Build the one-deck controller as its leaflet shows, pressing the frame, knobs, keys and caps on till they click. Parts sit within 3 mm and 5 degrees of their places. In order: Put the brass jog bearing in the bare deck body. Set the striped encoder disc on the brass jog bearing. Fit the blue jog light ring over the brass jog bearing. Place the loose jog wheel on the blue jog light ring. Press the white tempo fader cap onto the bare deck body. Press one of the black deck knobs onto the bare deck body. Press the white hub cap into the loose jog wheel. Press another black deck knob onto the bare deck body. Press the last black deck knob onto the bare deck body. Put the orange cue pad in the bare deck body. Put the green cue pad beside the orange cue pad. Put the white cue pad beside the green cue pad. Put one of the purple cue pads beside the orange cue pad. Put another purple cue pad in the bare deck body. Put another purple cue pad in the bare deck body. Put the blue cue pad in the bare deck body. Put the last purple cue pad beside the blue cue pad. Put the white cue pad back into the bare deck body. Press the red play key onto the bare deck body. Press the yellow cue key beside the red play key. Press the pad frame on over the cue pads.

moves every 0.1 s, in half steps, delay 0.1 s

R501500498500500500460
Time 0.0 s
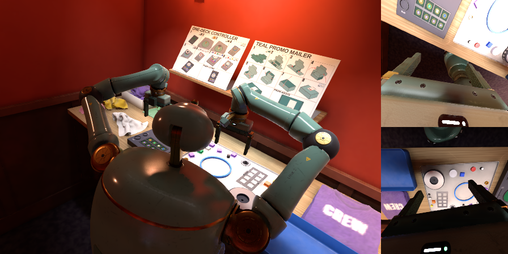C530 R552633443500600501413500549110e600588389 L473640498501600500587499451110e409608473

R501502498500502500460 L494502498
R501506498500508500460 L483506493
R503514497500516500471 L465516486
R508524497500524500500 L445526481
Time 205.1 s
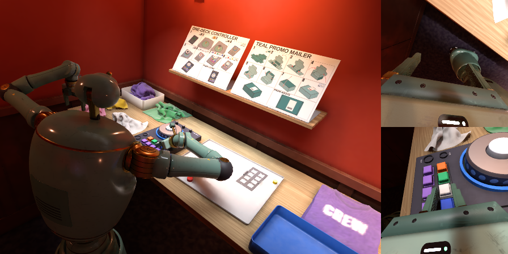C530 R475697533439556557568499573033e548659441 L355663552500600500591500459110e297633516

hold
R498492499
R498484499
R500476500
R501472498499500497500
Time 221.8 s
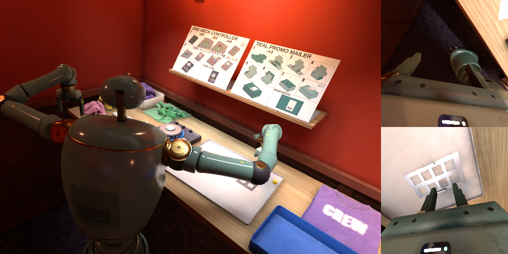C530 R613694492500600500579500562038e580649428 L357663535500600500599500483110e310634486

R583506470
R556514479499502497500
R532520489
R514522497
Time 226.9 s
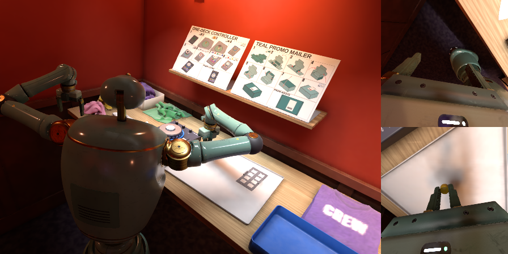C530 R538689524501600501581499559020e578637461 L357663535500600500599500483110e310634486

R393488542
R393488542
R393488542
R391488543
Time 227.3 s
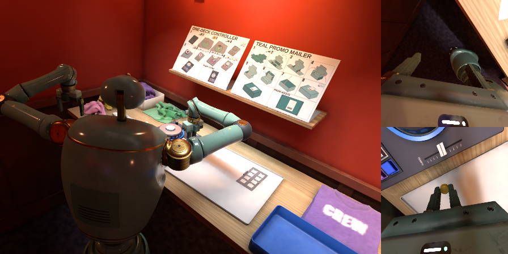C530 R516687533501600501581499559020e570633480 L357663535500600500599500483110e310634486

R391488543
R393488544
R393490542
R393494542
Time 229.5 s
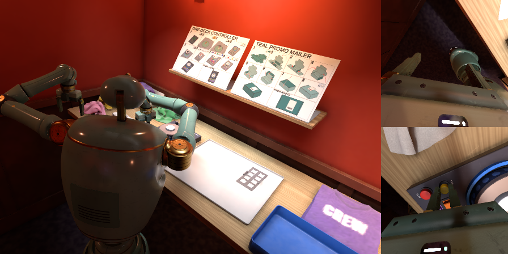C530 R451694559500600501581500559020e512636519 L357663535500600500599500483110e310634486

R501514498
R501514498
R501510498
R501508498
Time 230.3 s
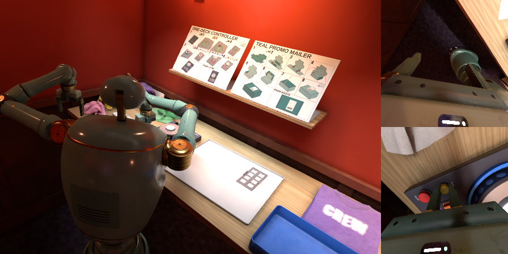C530 R451697559500600501581500559020e512638520 L357663535500600500599500483110e310634486

hold
R500504500
R500496500
hold
hold
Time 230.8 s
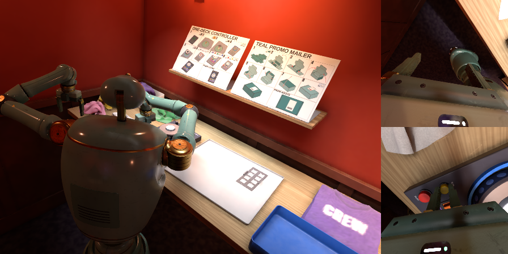C530 R451697559500600501581499559020e512638520 L357663535500600500599500483110e310634486

hold
hold
R500496500500500500515
R500496500500500500510
R500496500
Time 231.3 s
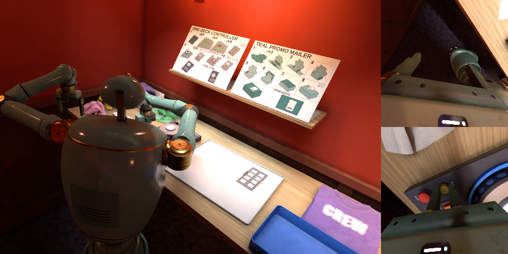C530 R451697559500600501581499559029e512638520 L357663535500600500599500483110e310634486

hold
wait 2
R501490498
R503478497500502500500
R514462492500510500500
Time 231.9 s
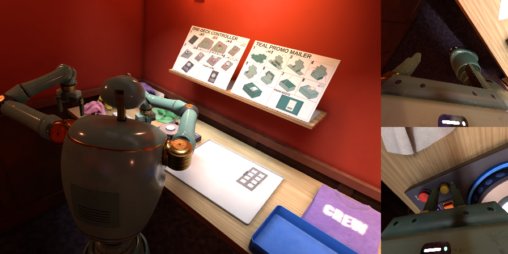C530 R451696559500600501581499559030e512638520 L357663535500600500599500483110e310634486

R529452486500518500500
R560452474500526500500
R584460462500530500540
R599474455500532500540
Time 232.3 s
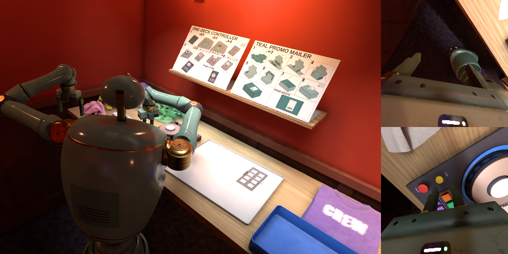C530 R457688556500600501587499549030e519632518 L356663535500600500599500483110e310634486

R602486454498532499540
R602498454498532499540
R603504452498530499533
R603508452498530499500
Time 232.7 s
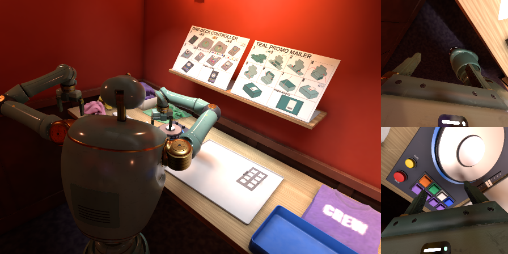C530 R478684547500600501596500528105e541631509 L357663535500600500599500483110e310634486

R604510453498530499500
R603510452498530499500
R603510452498530499500
R603508452498528499500
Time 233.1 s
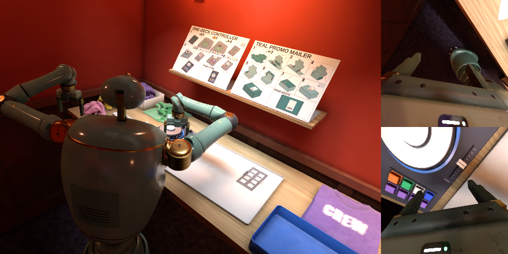C530 R500686537500600501600500506109e559633495 L357663535500600500599500483110e310634486

R604508453498528499500
R604510453498528499500
R603510452498526499500
R602508454499526497500
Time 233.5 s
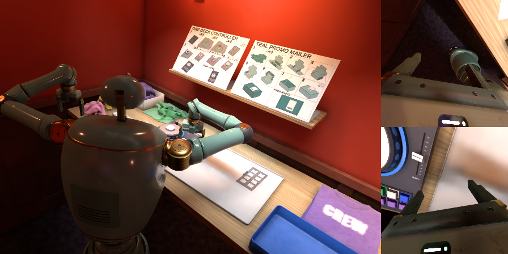C530 R521688528500600501599500485109e573637476 L357663535500600500599500483110e310634486

R602508454499526497500
R602510454498526499500
R604510455500524500500
R604508453501524498500
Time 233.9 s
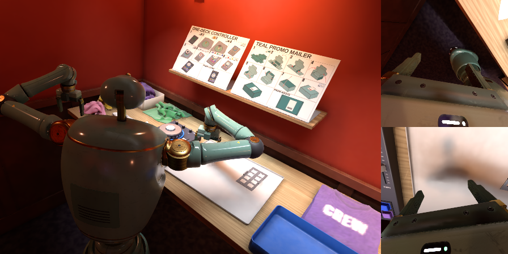C530 R543690518500600501594500467109e580641455 L357663535500600500599500483110e310634486

R604508453499524497500
R604510455498524499500
R604510455498522499500
R604510455499520497500
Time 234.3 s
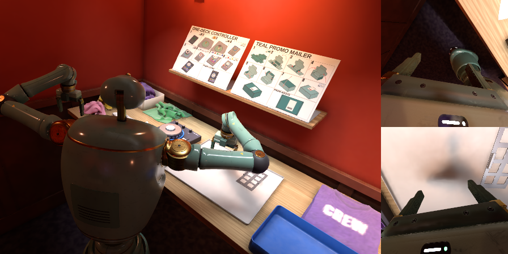C530 R564691508500600501587500451109e581645438 L357663535500600500599500483110e310634486

R604508455501520498500
R604508455500518500500
R604510455498516499500e493512467
R594510457499514497500
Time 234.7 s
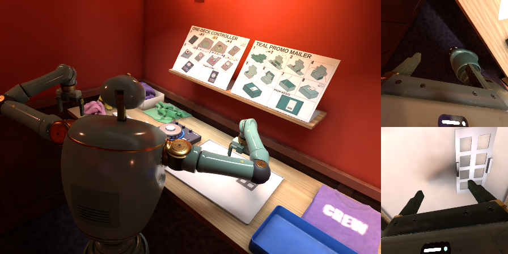C530 R586693499500600501579501439109e580647427 L357663535500600500599500483110e310634486

R578510464499512497500
R553516475499508497500
R529522488501504498500
R513522494
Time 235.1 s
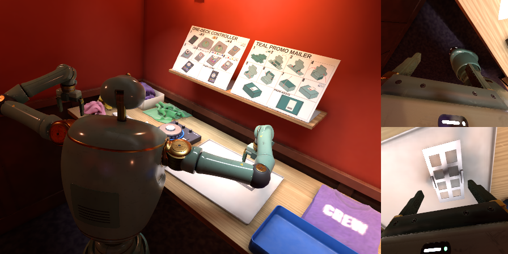C530 R602696492500600500574500433109e579649423 L357663535500600500599500483110e310634486

R505516498
R500508500
R498504499
hold
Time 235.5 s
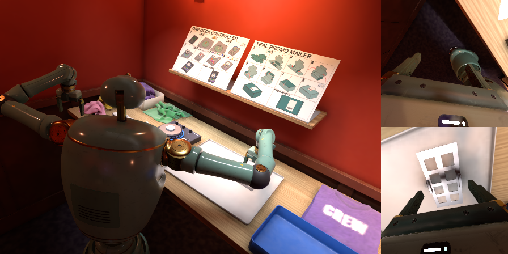C530 R604699491501600500574500432109e579649422 L357663535500600500599500483110e310634486

hold
R501506498
R501514498
R500522500
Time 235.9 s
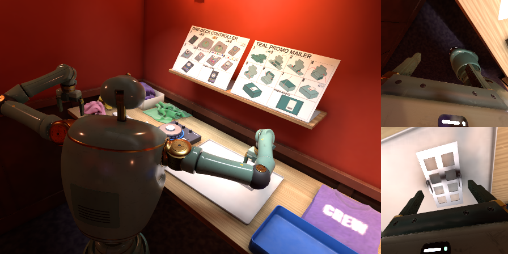C530 R603700491501600500574500432109e578649422 L357663535500600500599500483110e310634486

R500528500
R500526500
R501520498500502500500
R501512498
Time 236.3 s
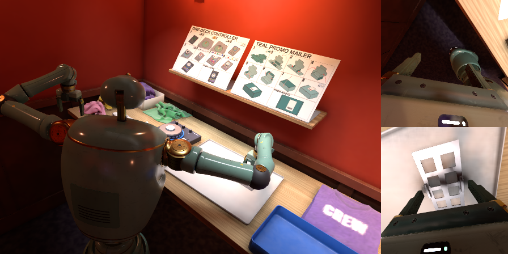C530 R604706491501600500574500432109e579649422 L357663535500600500599500483110e310634486

R500508500500500500500
hold
hold
hold
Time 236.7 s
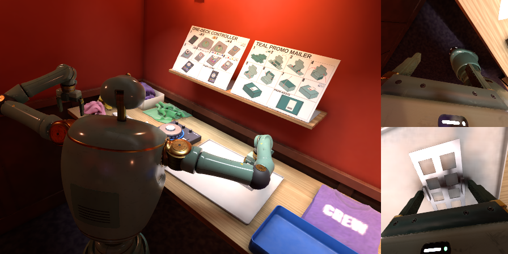C530 R604708491501600500573499432109e579649423 L357663535500600500599500483110e310634486

R499498497500500500460
R498500499500500500460
R500500500500500500460
R500500500500500500490
R500500500500500500490
R500500500500500500490
hold
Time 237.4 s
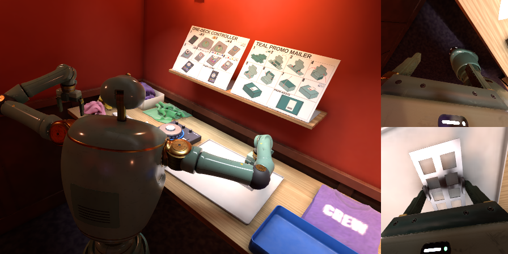C530 R604708491501600500573499432093e579649422 L357663535500600500599500483110e310634486

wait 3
R501492498
R498484499500498500500
R489472502500490500500
R474466507500480500500
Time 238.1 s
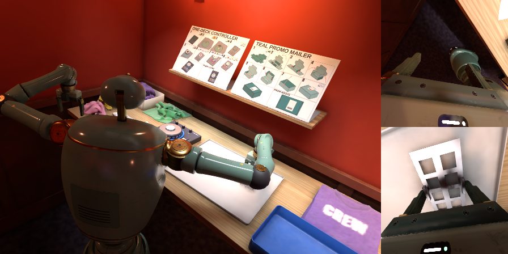C530 R603706491501600500574500433093e579649422 L357663535500600500599500483110e310634486

R447468516500470500500
R418476524500464500500e502504507
R403480529500462500500
R400482532499462502500
